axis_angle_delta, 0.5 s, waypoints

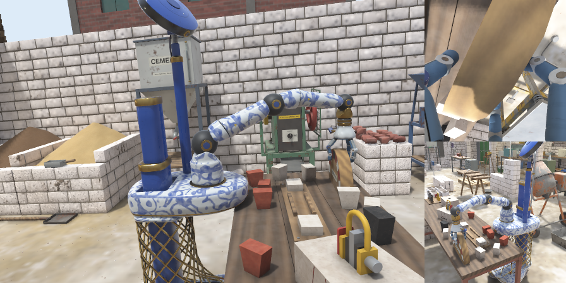R 672 171 144, 0 -1 -100, 100 -8 0, 83, tips 0 -62 146, 37 22 147, -37 22 147. Base. Camera 276 -1220 524, -14 97 -19, 99 13 -8

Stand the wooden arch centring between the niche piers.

position: 0.0 0.0 -0.4; rotation: 0.29 -0.92 0.27 0.2; gripper: 6.2; thumb: 0.0 2.1 0.0; index: -1.3 -0.7 0.1; middle: 1.3 -0.7 0.1
